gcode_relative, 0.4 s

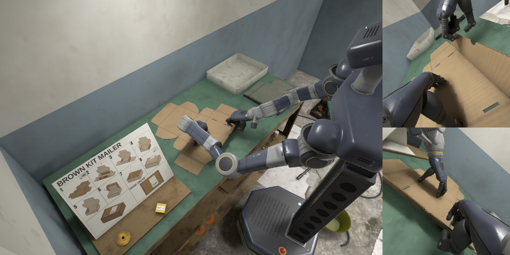R 445 -16 894, 14 1 -99, 98 10 14, 13, tips 17 25 106, 18 64 106, 6 43 73, -10 40 65, -21 39 59. L 585 103 845, 1 -2 -100, -2 100 -2, 96, tips 15 10 124, 21 -103 125, 3 -107 124, -12 -103 122, -28 -102 103. Base. Camera 159 822 1840, 38 -56 -74, -83 -55 -1

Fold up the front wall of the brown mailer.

T1 G91 G1 X2.3 Y0.3 Z-17.3 A0.0 B0.0 C0.0 S14.0
T1 M100 (thumb) 0.0 -0.9 1.0
T1 M100 (index) -1.1 4.1 2.3
T1 M100 (middle) 0.0 0.4 1.0
T1 M100 (ring) 0.3 0.0 1.0
T1 M100 (little) -0.1 0.1 1.0
T2 G91 G1 X0.0 Y0.0 Z0.0 A0.0 B0.0 C0.0 S85.1
T2 M100 (thumb) -0.4 -1.3 0.1
T2 M100 (middle) 1.4 2.3 0.3
